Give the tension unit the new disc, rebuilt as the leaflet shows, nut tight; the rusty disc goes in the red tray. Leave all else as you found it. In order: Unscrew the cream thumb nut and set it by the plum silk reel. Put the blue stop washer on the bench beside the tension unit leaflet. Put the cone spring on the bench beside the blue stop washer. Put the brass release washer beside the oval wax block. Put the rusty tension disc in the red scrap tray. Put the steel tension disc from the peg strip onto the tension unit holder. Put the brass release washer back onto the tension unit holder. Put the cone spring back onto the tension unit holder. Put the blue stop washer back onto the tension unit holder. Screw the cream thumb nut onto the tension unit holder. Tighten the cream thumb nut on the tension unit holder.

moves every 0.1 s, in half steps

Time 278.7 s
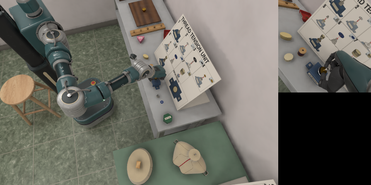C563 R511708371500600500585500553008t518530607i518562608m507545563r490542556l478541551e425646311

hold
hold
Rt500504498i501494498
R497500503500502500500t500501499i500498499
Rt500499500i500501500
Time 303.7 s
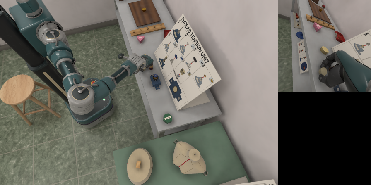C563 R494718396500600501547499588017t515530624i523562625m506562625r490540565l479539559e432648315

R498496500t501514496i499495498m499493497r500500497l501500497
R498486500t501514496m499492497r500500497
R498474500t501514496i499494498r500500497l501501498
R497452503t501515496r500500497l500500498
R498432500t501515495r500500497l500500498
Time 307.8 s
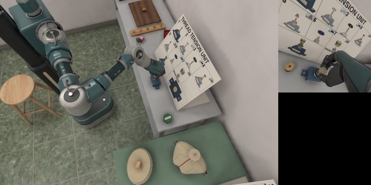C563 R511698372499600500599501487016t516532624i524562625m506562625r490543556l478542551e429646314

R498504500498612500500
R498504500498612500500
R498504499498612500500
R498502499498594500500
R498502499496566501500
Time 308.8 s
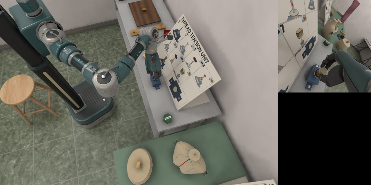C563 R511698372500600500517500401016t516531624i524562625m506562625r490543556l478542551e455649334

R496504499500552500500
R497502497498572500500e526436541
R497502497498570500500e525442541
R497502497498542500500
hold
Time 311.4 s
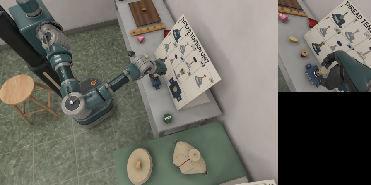C563 R510699372500600499569501572033t515522624i524570625m506571625r490541566l479540559e425658312

R500498500502402500500l500499501
R499498502500396500500
R499498502500390500500
R499500502500388502500
R498500500500388502500
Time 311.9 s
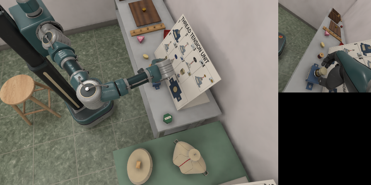C563 R511699372500600500480500598033t515522624i524570625m506571625r490541566l479539560e441650320

R498500500500390500500
R496500501498390500500e579460579
R496500501498388500500
R498496500498388500500
R496500499498388500500e547480567
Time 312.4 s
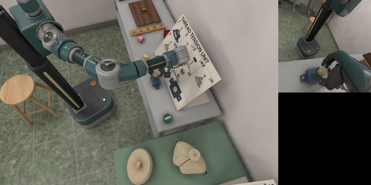C563 R511698372500600501407500536033t515522624i524570625m506571625r490541566l479539560e459641339

R496500499496412501500
R496498499496454501500
hold
hold
hold
hold
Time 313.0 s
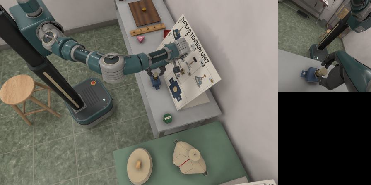C563 R511699372500600500400500507033t515522624i524570625m506571625r490541566l479539560e463639344

R497498503500502500500t500502500i500499500m500498500
Rt500504500i500497500m500495500
R498496500
Rt500504500i500497500m500495500
Rt500503500i500497500m500495500
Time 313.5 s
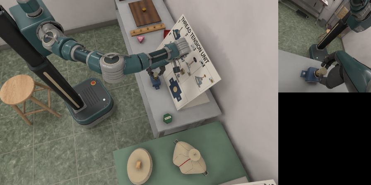C563 R511698372500600500400500508024t515527624i524567625m506565625r490541566l479539560e463639344

R496498501500502500500t500503500m500495500
R496498501500510500500t500503500i500497500m500495500
R496500501500522498500t500503501i500497501m500501500
R496500501500556498500t500499500
R496500499500592500500i500496500
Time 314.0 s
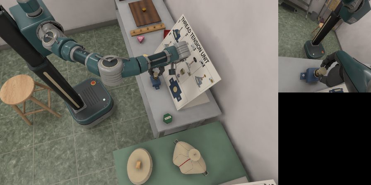C563 R511698373500600499407500536021t515528625i524563626m506564626r490541566l479539560e461640342

R497498497500610500500t501506499i499498499m500497499
R498498499500614498500t501514497i499495498m500493498r500500498l500501498
R496496501501614498500t502520494i498492497m500489496r500500497l501500497
R497496503501614498500t502520494i498490497m500488496l501500497
R499496502501614498500r500500497l501501497
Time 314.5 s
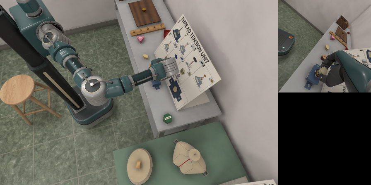C563 R510699372499600498482502598016t516531624i523562625m507563626r490540563l479539557e445648324

R499496502501612498500r500500497l501500497e416546444
R496496501501608498500t500517494i499491497m499490495r500500497l500500498
R499496502501604498500t500519494i499490497m499489495r500500497l500500498e432538465
R498496500501600498500t500519493l500500498
R499496502501596498500i498491497r500501497l500501498
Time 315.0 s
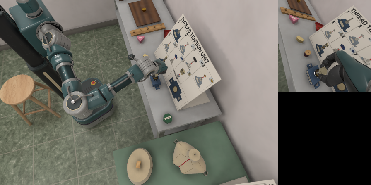C563 R510699372500600499570501572016t515531624i524561625m506563626r490540559l479540553e427657313

R499496502502594500500e477508491
R499496502502594500500
R498496500500596500500r499501499l500501499
R498496500500600500500
R498498500500606500500
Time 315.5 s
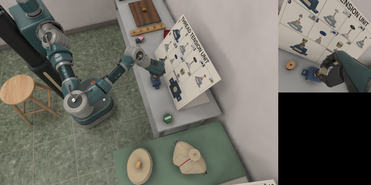C563 R510699372499600500600501502016t515531624i524561625m506563626r490542557l478541551e427655313

R498498500500610498500t502519494r500501499
R498498500498612500500
R498498500498614500500
R498498499498614500500
R496498499500614500500
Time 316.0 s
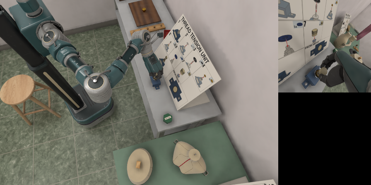C563 R511699372501600500555500417016t515531624i524561625m506562626r490543556l478541551e448647326

R496500499500614502500e565470571
R496500499500614502500e556460569
R496498499498608500500e544452563
R496498499498572500500
hold
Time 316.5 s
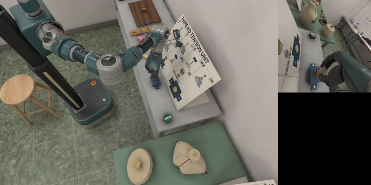C563 R511699372500600499466499406016t516531624i524561625m506562626r490543556l478541551e461638341

Rt500517495i499493498m500491496
R496498501500500500500t500519494m500490496
R496498501t500520493i498492497m499490495
hold
Rt500516495i499494498m499492496
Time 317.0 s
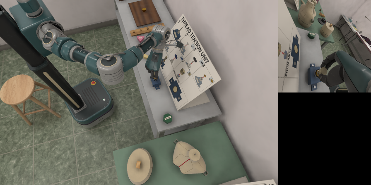C563 R511699372500600499465499406016t516531624i524561625m506562625r490543556l478541551e461638342

R496498501500494500500t500506498i500498499m501497499
R494498501500488500500t500499500i501500500m501501500
R496498499502478500500t500499500i500501500m501501500
R496498501502466500500t499499500i500502500m500502500e487500482
R498498500500436500500t499498500i500503500m500503500
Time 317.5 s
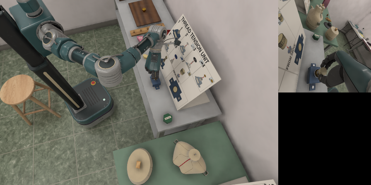C563 R510699372500600500484500401021t516528625i525564625m507564625r490543556l478541551e459638340

R498498500500408500500t499496500i500505500m500506500r500500501l500500501
R496498501500392500500t499494500i499506500m500507500r500500503
R496498501500388500500t500496500i499505500m500505500r500499503l501498505
R497498503500390498500t500498500m500502500r500498507l500499503
R498498500501390498500l501498504
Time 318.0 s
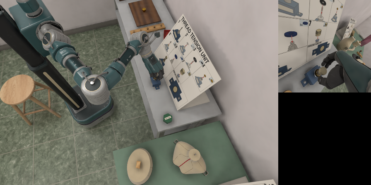C563 R510699372499600499572500431033t515523625i524570625m507571625r490541562l478540555e446647324

R498498500502390500500r500500504l501498503
R498498500500390500500r500500502l501499503e413560449
R498498500500390498500r500500502
R498498500501392498500e438526472
R498498499502400500500l500500501
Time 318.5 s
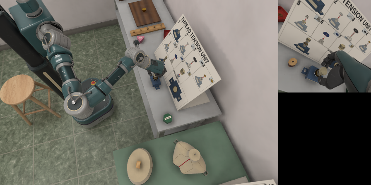C563 R510699372499600498597501522033t515523625i524571625m507571625r490540566l479539558e426659313

R498496500502406500500
R500496500504406499500
R500498500502406501500
R500498500502404501500
R500500502500398502500
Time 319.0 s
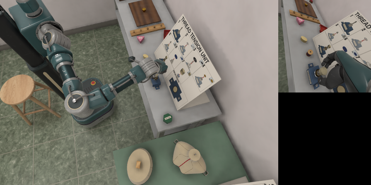C563 R510699372499600499546501589033t515523625i524571625m507571625r490540566l479538559e428657313

R500498502502392500500
R499498502502388500500
R498500500500388500500
R498500500498390500500
R496500501498390500500e581458577
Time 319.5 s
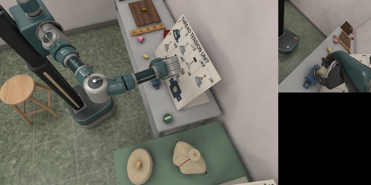C563 R511699372500600500460500592033t515523625i524571625m507571625r490540566l479538559e448646326

R496498501499388502500
R498496500498388500500
R496500501498388500500e553478572
R496500499498398500500
R496498499498438500500
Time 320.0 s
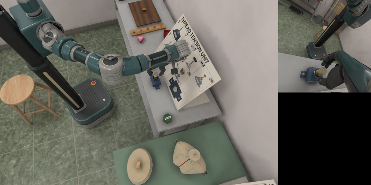C563 R511698373500600501401500511033t515523625i524571625m507571625r490540566l479538559e462639343

R496500499498476500500
R497500497498496500500
hold
hold
R497498503t500504500i500498500m500496500
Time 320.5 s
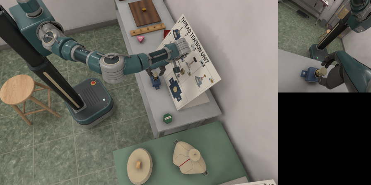C563 R511699372500600500400500507033t515523625i524571625m507571625r490540566l479538559e463639344

R497498503500502500500t500506500i500496500m500495500
Rt500506500i500496500m500494500
Rt500505500i500496500m500494500
Rt500505500i500496500m500494500
R496498499500502498500t500500499i500496501m500494500
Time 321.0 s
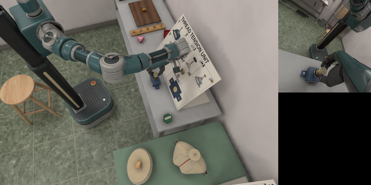C563 R511699372500600500400500508019t515529625i524564625m507563626r490540566l479538559e463639344

R496498499498510499500i500496500m500499499
R496498501500522500500i500494500
R498500500500556500500t500502500i500498500m500497499
R498500500500592500500t501509498i499496498m499493498r500500499l500501499
R498498499500610498500t501515496i498493497m499492497r500500497l501501498e452514438
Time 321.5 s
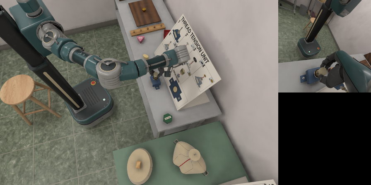C563 R511699372499600499416500554017t515529624i524562625m506561625r490541565l479539558e460641339

R498498499501614498500t502518495i498491497m499491496l501500497
R496498501501614498500t502518495i498490497m500490496r500500497l501500497
R496498501502614500500t502519494m500490496r500500497
R496496501502612500500m500489496r500500497l500500498
R496496501501612498500r500500497l500500498
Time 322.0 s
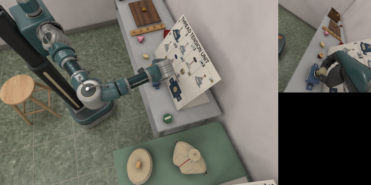C563 R511699372499600499492501600016t514530624i523561625m506561625r490540561l479539555e441650320

R496496501500610498500t503519494r500500497l500501498e421546454
R494496501500606498500
R494498501501600498500m499489495r500501498l500501498
R494498501501596498500e459516483
R495496503500594498500
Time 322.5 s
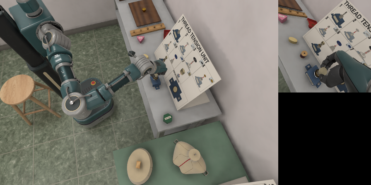C563 R511699372499600500581501559016t514530624i523561625m506561626r490541558l479540552e425658312

R495498503500594498500t503518494r499501499l500501499
R495498503500594498500
R495498503498598500500e537488516
R495498503498604500500r500501499
R497498503498610500500
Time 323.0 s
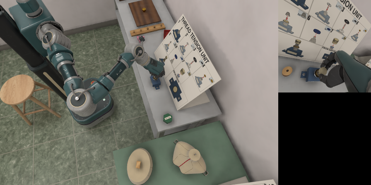C563 R511699372499600500596501473016t515531624i523562626m506561626r490542556l478541551e430655314

R497500503498612500500
R497500503498614500500
R497500503498614500500
R497500503498614500500
R497500503498612500500e567470572
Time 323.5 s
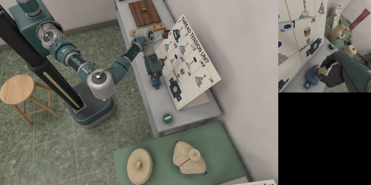C563 R511699372501600501527501404015t515531624i523562626m506561626r490542556l478541551e451645329

R497500503499612502500e559462572
R496500501499608502500e544452563
R496498501498574500500
hold
hold
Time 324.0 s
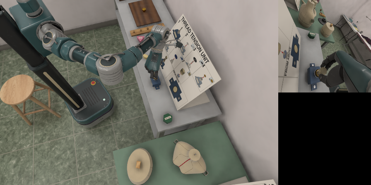C563 R510699372500600500465500406015t515531624i523562626m506561625r490542556l478541551e461638341

hold
Rt501518494i499489496m500489494
hold
R496500501
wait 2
R496500501500496500500t500510497i498495498m500494497
R496500501500490500500t500501500i500499500m500499500
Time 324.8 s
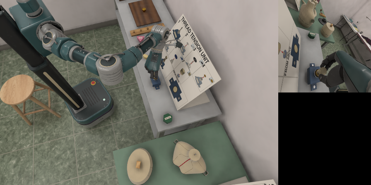C563 R510699372500600500466500406015t516530624i525561625m506560625r490542556l478541551e461638341

R496500501500478500500t500499500i500501500m500501500
R498500500500464500500t500499500i500501500m500502500
R498500500500434500500t500498500i500502500m500502500
R498498500500408500500t500498500i500502500m500503500
R496498501500392500500t499494500i500508500m500509500r500498502l500499502
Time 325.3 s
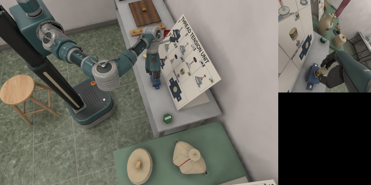C563 R510699372500600500513500401022t516527624i525564626m506564625r490542556l478541551e456640334

R496498501500390500500t499496500i499506500r500498506l500498505
R496498501500390498500m500505500l500499504
R498496500500390498500t500499500
R496498501500388500500r500500502l501500502
R498498500500390500500r500500502e414560451
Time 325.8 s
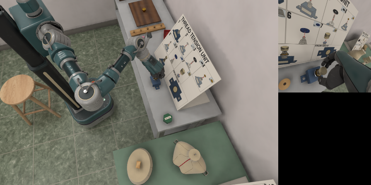C563 R510699372499600499591501458032t515523624i524570626m506571625r490540562l478540556e436653318

R498498500501392498500r500500502l500500502
R498498500502394500500r500500502l500500502e442522475
R498498499502400500500r500500502
R500498500502406500500r500500502
R500498500502408500500l500500501
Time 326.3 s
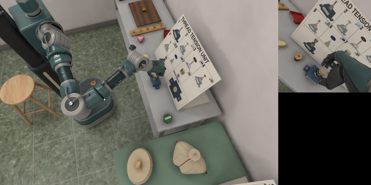C563 R510699372499600498588501548033t515523624i524570626m506571625r490540566l478540558e424659312

R500498500502408501500
R500498500502406501500
R498500500502400501500l501499501
R498500500500392500500
R499500502500390500500
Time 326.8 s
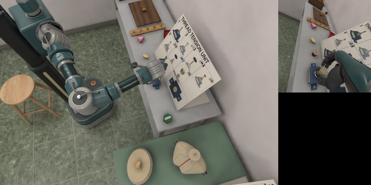C563 R510699372500600499518501598033t515523624i524570626m506571625r490540566l479539560e435653317

R499498502500390500500
R498498500500388500500
R498500500500388500500
R496500501499388502500e576464582
R496500501497388503500
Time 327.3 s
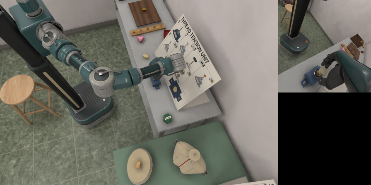C563 R510699372500600501427500568033t515523624i524570626m506571625r490540566l479539560e455643333

R496496501498388500500
R496500499498398500500
R496500499498438500500e521486534
R498500499496476501500
R498498499
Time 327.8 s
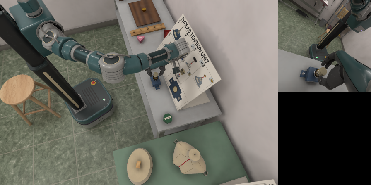C563 R510699373500600501400500508033t515523624i524570626m506571625r490540566l479539560e463639344

hold
Rt500503500i500496500m500497500
R498496499500502498500t500504500i500494500m500495500
Rt500504500i500494500m500495500
R496496499500502500500t500504500i500494500m500495500
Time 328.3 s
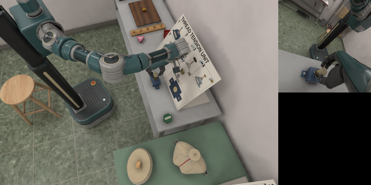C563 R511699372500600500400500508026t515526624i524566626m506567625r490540566l479539560e463639344

Rt500504500i500494500m500495500
R498498500500502500500t500504500i500494500m500495500
Rt500499500i500494500m500495500
R496500501500510500500t500502499i499497499m500499499
R498500500500524500500t501510498i499494498m500496498r500500498l500501498
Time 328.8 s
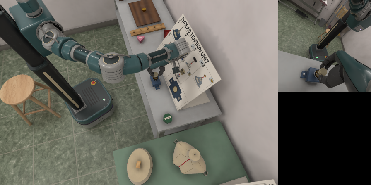C563 R510699372499600499401500511019t515527624i524560626m506562626r490540566l479539560e463639344

R498500500500560498500t501518495i498492497m500493497r500500497l500500497
R498498500500594498500t502521494i498490496m500491496
R498498499501610498500t502519494i498489496r500500497l501500497
R498498499501614498500t502520494i498488496m499489496r500500497
R498498500501614498500r500500497l501501498
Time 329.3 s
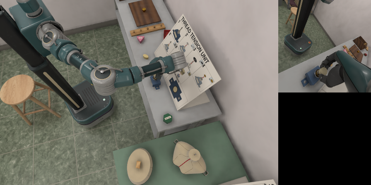C563 R510699372500600499438501578015t515531624i525560626m507562625r490540562l479539556e453644331

R498498500502614500500r500500497l500500498
R498498499500612500500
R498498499500612498500r500501497l500500498e417550446
R498498500499608496500
R496498501501604496500
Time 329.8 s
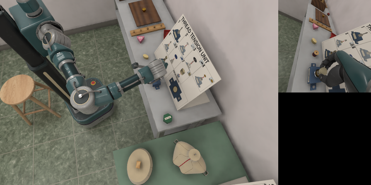C563 R510699372499600499533501594015t515531624i525560626m506562626r490541558l479540553e432655315

R496498499501600498500t503519494i497487495m500489495r500501498l500501499
R496498499500596498500e461510483
R496498501500594498500
R496498501500594498500r499501499l500501499e498502500
R496498501498594500500
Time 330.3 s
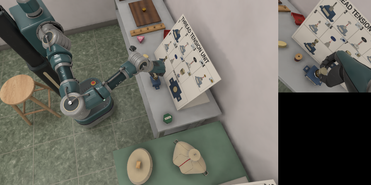C563 R511699372500600500590500543015t515531624i525560626m507562626r490542556l478541552e424658312

R496498501498600500500
R496498499498606500500
R496498499498610500500
R496500499496612501500
R496500499496612501500
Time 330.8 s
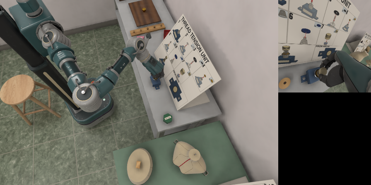C563 R511699372500600501583501444015t516531624i525560626m507562625r490542556l478541551e439650319

R496500499496614501500
R496500499498614500500e575470572
R496500501498614500500
R496500501498612500500e556464569
R496500499498604500500e541452560
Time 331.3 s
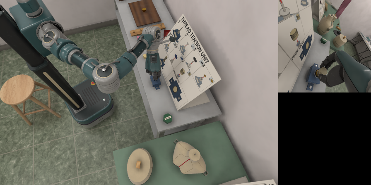C563 R511699372500600500495500400015t516530624i525560626m507561625r490542556l478541551e458642337

R496498499498568500500
hold
R496500499500504500500
hold
Rt501515495i497491497m499493497
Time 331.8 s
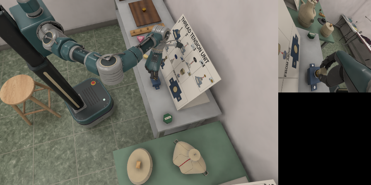C563 R511699372500600499465499406015t516530625i525559626m507561625r490542556l478541551e461638341

R496500501500494500500t500505499i499497499m500498499
R496500501500488500500t500499500i500501500m500501500
R496500501500476500500t500499500i501501500m500502500
R496500501500462500500t500499500i500502500m500502500
R496500501502434500500t499498500i500502500m500503500
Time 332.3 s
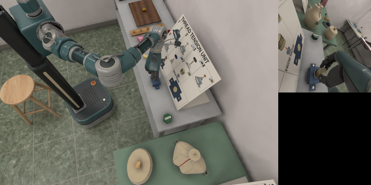C563 R510699372500600499476499403019t517527625i525561626m506563625r490542556l478541551e459638339

R498498500502406500500t499495500i500507500m500505500r500499502l500499501e461514450
R498496500500390500500t499493500i499510499m500507500r501497503l501498503
R497496503500388500500t499497499i499507499r500499506l501498505
R497498503500390498500t499500500r500499504
R498498500500390498500r500500503
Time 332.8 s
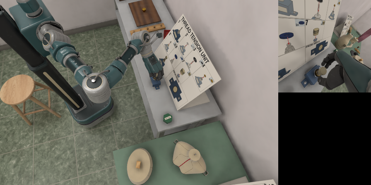C563 R510699372499600500567500425033t516522624i524571625m506570625r490540561l479539555e445647324

R498496500500390498500r500500502l500500502
R498496500502390500500r500500502
R498498500502390500500r500500502l500500502
R498498499502394500500r500500502e437516470
R498498499501400498500r500500502l500500502
